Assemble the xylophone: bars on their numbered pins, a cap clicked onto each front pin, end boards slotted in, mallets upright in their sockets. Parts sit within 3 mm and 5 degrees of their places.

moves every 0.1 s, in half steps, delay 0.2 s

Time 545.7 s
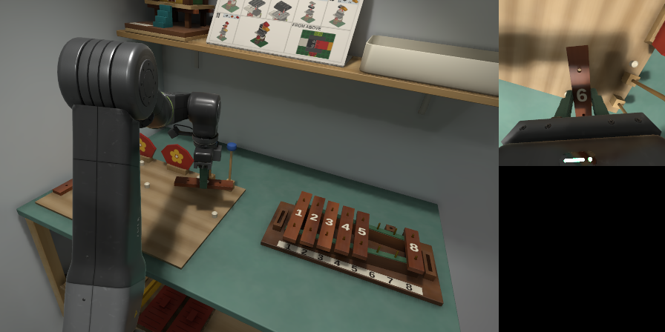C532 R485634433500600500512500599033e460537352

R603494461500548500500
R602496463499548498500
R602496463499550498500
R602494463500550500500
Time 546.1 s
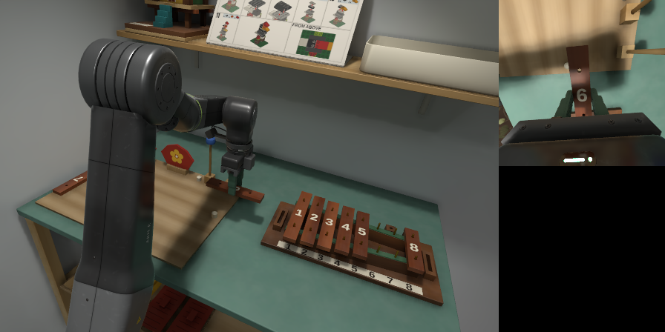C532 R507633425500600500548500588033e469537350

R602494463500550500500
R603496461500550500500
R603496461500550500500
R602496463499550498500
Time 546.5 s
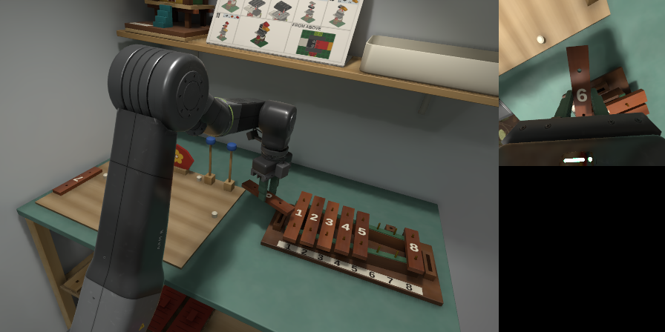C532 R530631417500600500578500563033e478539350

R602496463499548498500
R602494463500548500500
R601496462500550500500
R603496461500550500500
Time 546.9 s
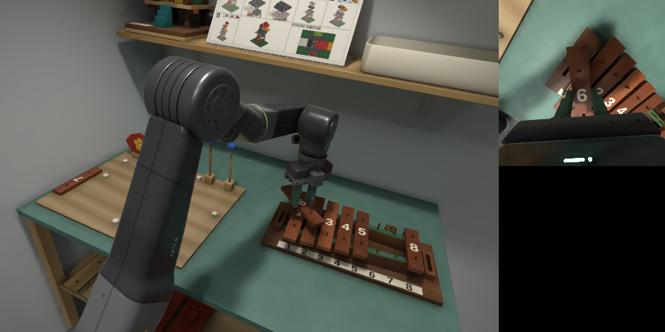C532 R553630409500600500596500529033e489543351

R604494463500550500500
R602496463499548498500
R599500462499544498500
R596502464500538500500
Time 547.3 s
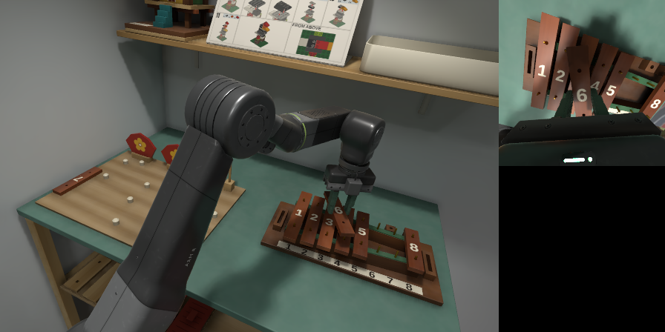C532 R576629401499600500600501491033e503550352

R579514470500530500500
R560524477500520500500
R535528486
R515528493502502499500
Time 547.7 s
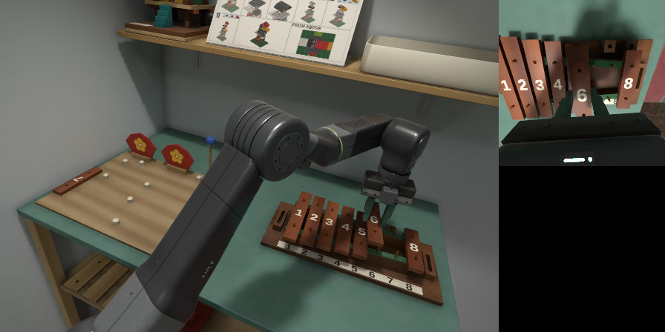C532 R594630394499600500594500465033e515559353

R504516498
hold
hold
hold
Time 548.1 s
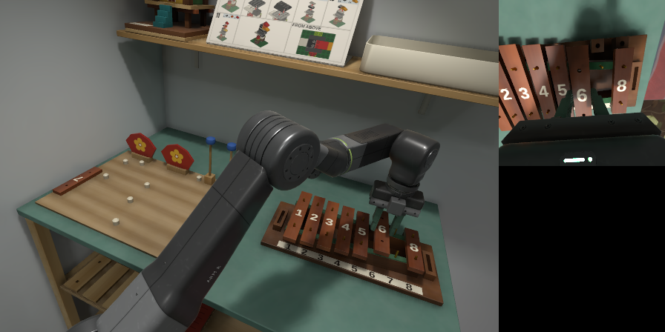C532 R597635393500600500593500463033e517561353

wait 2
R501504497
R501508497
R502510499
R502510499
R501510497
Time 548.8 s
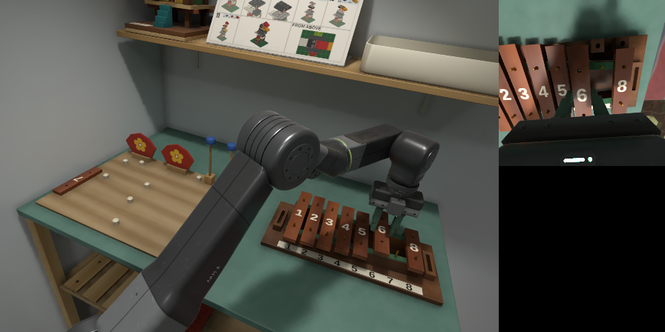C532 R597636393500600500593500463033e517561353

R501510497
R502510499
R502510499
R501510497
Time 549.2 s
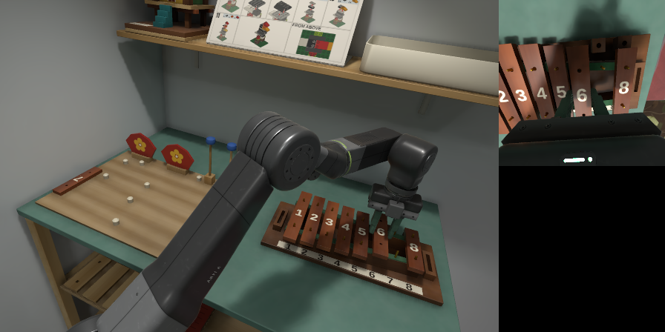C532 R597638393500600500593500463033e517561354

R501512497
R501510497
hold
hold
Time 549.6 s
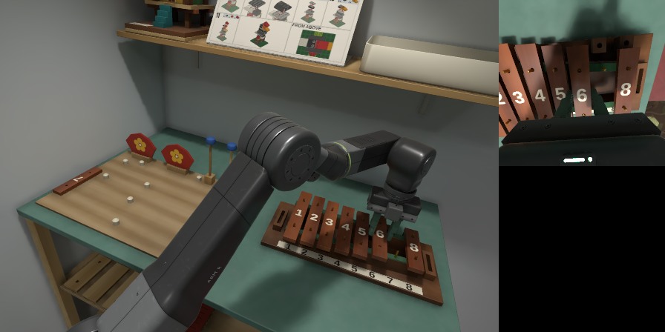C532 R597640393500600500593500463033e517561354

hold
R501500497500500500510
R501502497500500500509
R502502499
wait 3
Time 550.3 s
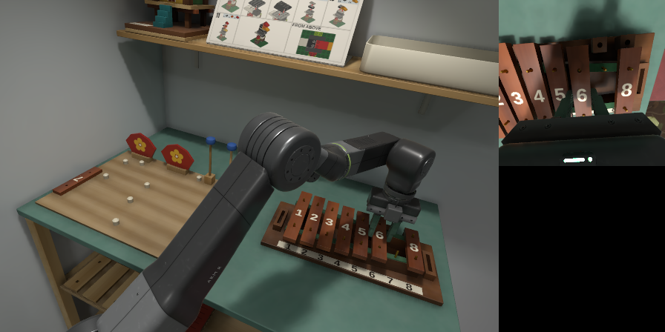C532 R598640393500600500593500463043e517562354

hold
hold
R499486498500500500460
R493472499500500500460
R470468507500500500479
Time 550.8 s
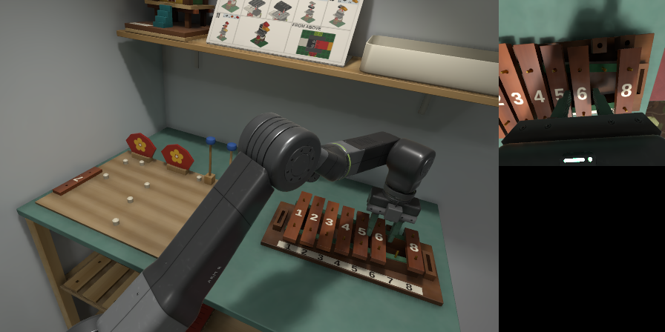C532 R597640393500600500593500463032e517561354

R445470515501500502500
R420480522502500504500
R404494525503502505500
R396502528503502507500
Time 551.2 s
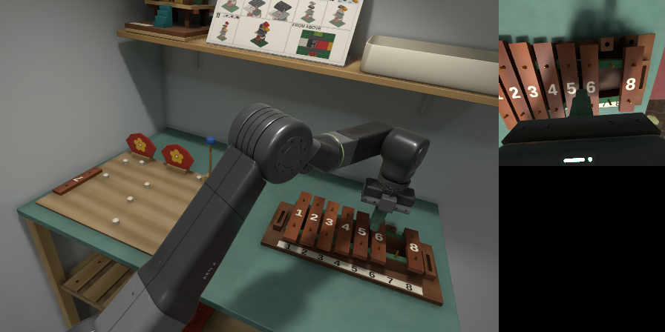C532 R589633396499600501593501462000e509554352

R396504528504500509500
R398506528503500507500
R396506528503500507500
R397506530503500507500
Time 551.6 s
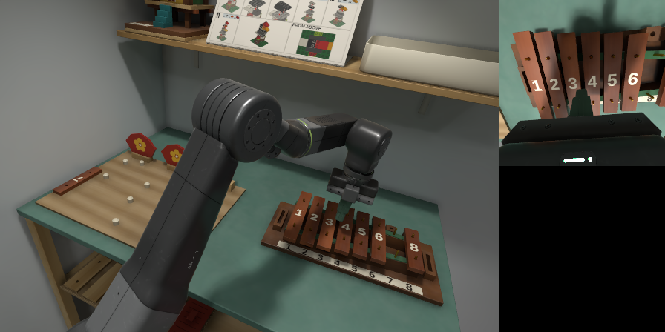C532 R566633402494600503592506462000e495546350

R398506528504502509500
R398504528504502509500
R396504528503500507500
R397506530503500507500
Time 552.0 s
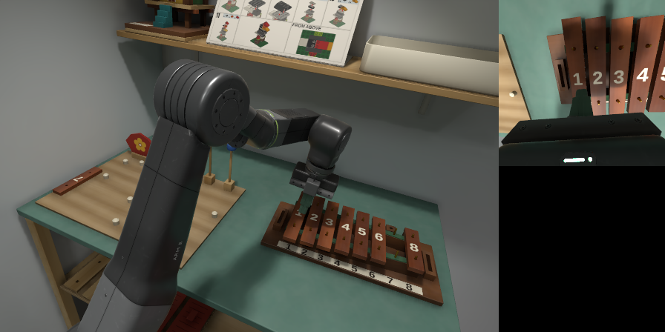C532 R542634409489599505591512461000e484540348

R396506528504500509500
R398504528504500509500
R398504528502500508500
R396506528503502507500
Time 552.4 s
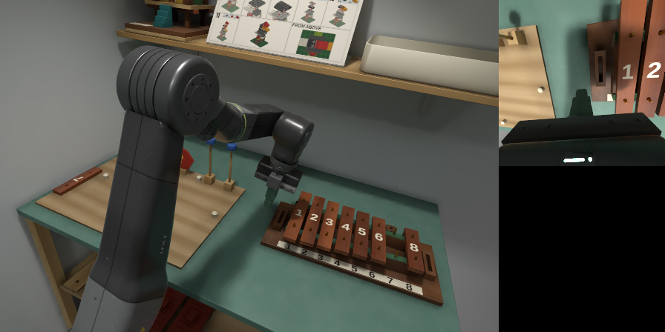C532 R519635416484598508591518462000e474537346

R397506530503502507500
R398504528503500507500
R398506528504500509500
R397506530504500509500
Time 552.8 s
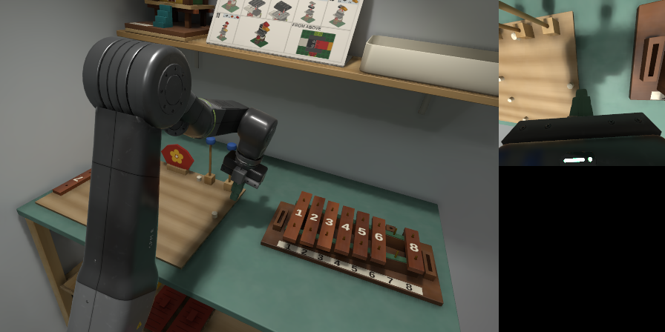C532 R496636423479597510589523461000e466535345

R397504530503500507500
R396504528503502507500
R398504528504502509500
R399504529504500509500
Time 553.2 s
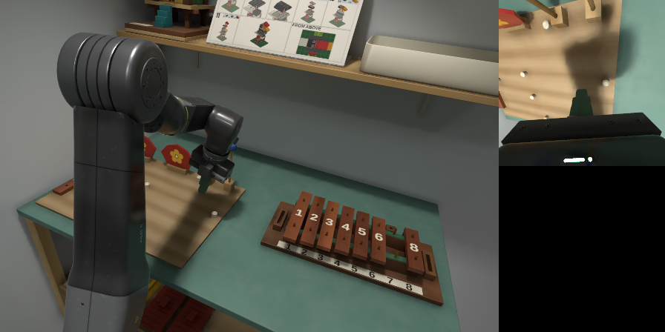C532 R472637429474596512588528461000e459535346

R399504529503500507500
R397504530503500507500
R396504528504500509500
R398506528504500509500
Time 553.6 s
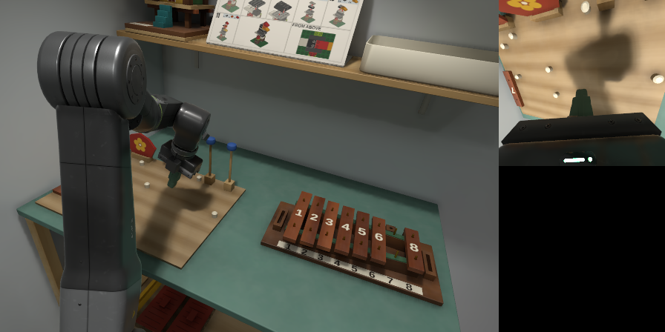C532 R449638436469594515586534462000e453536348

R399504529503502507500
R397504530503502507500
R396506528504500509500
R399504529504500509500
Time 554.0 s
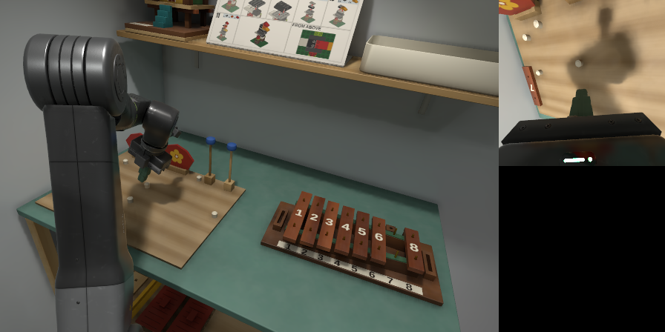C532 R426638443464592517584539462000e446538352

R399504529503500507500
R399504529503500507500
R398504528503502507500
R400506527503502507500
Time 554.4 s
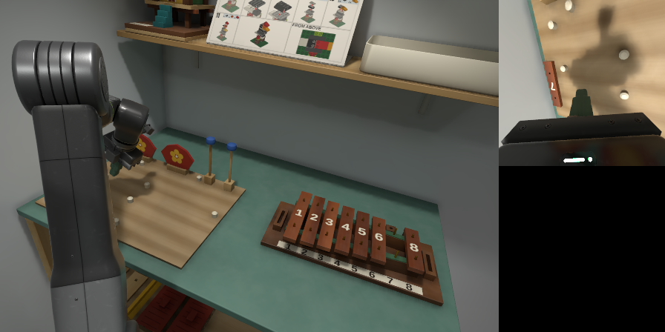C532 R402640450460589519581545463000e437541358

R406508526503500507500
R422518523503500505500
R441524516502500504500
R467526509
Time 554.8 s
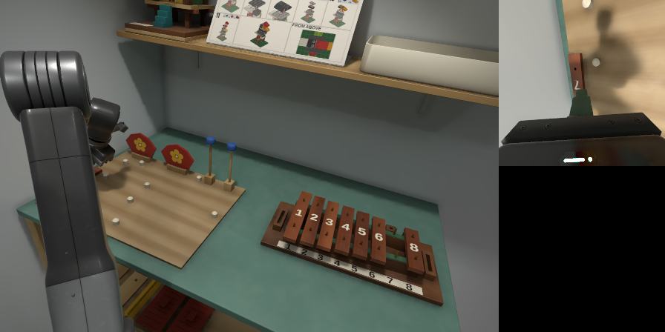C532 R381641456456587521579549463000e428547363

R486524502
R496514502
R502504499501500502500
R503500496
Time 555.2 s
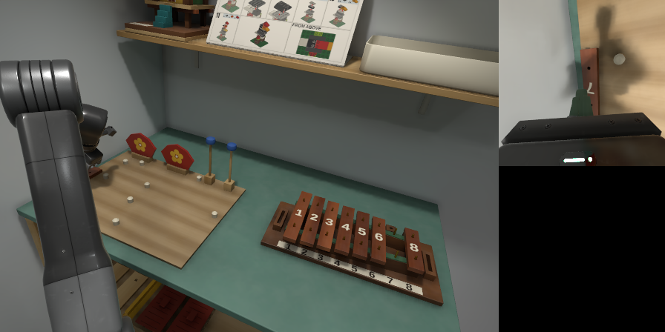C532 R374647458455587521578550463000e425549366

hold
hold
R502500499
hold
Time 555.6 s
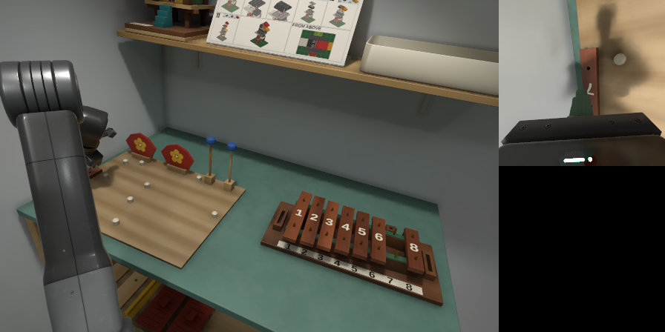C532 R374647458454586521578551463000e425549366

R502500499
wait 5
R501504497494500487500
R503506496487500473500
R504508498486500469500
R505508497486500469500
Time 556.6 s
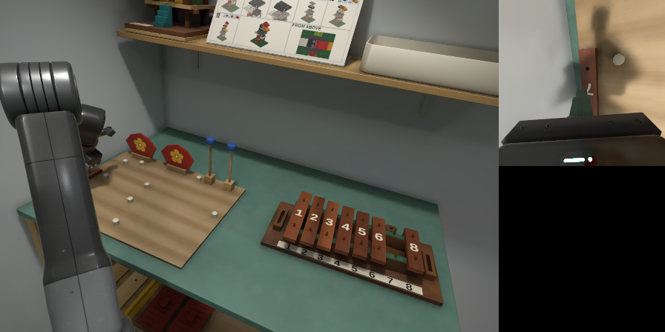C532 R374647458463591517583541461000e422551367

R505508496486500469500
R505508496486498469500
R507506497486500469500
R505504497487500468500
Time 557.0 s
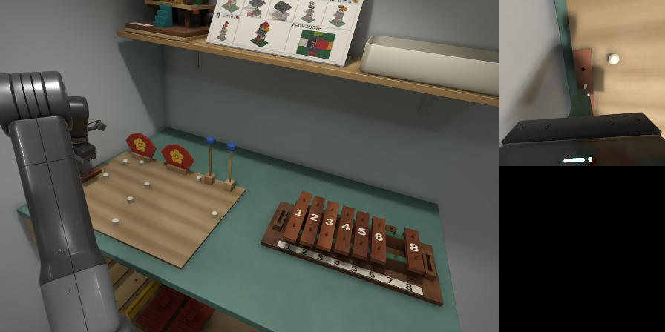C532 R375649458486599506589516458000e416557372

R505504496487500468500
R500502500500500500500
hold
hold
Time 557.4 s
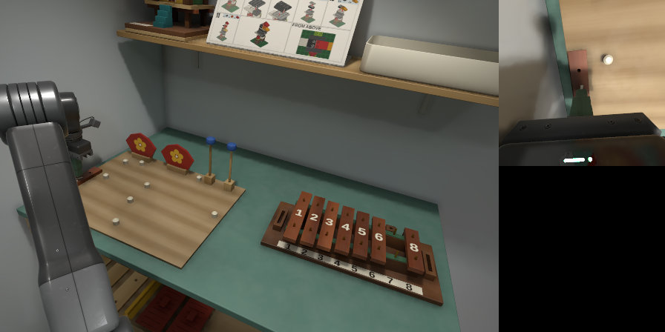C532 R376649457498600501590503457000e412561374

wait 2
R502502499
R507502497
R515502493
R517498490
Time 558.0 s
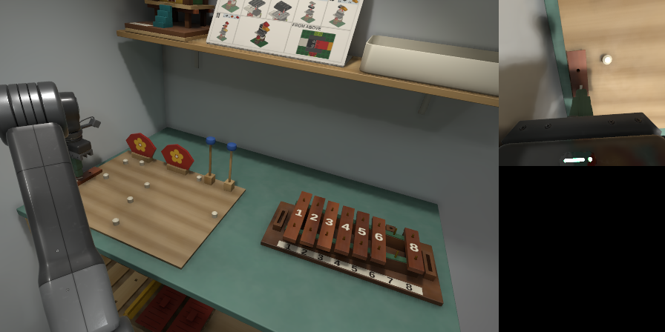C532 R376649457498600501590503457000e412561374

R514498491
hold
hold
hold
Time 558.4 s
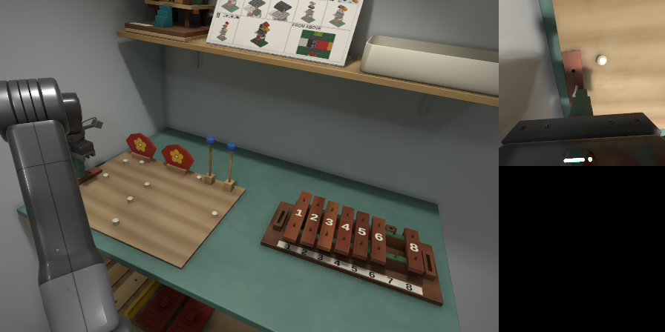C532 R379649456498600501590503457000e414559373

hold
hold
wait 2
R497500499505500511500
R494502501509500520500
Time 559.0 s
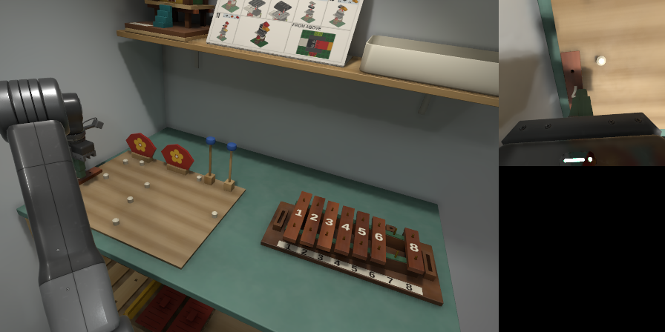C532 R379649456498600501590503457000e414559373

R492500502511500524500
R490502502511500524500
R490502502511500524500
R492502502512500525500
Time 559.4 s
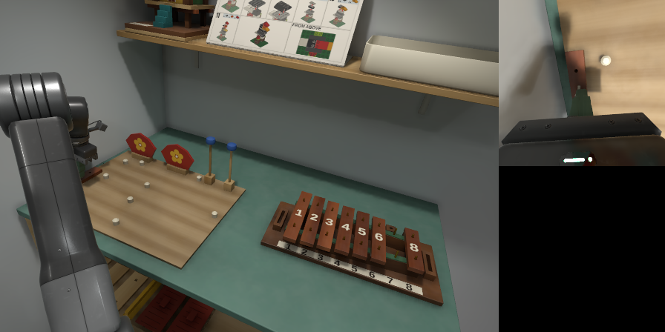C532 R377650457481598509588521458000e418555370

R492500502514500525500
R492498502513500523500
R492500502511498524500
R495500503510498522500
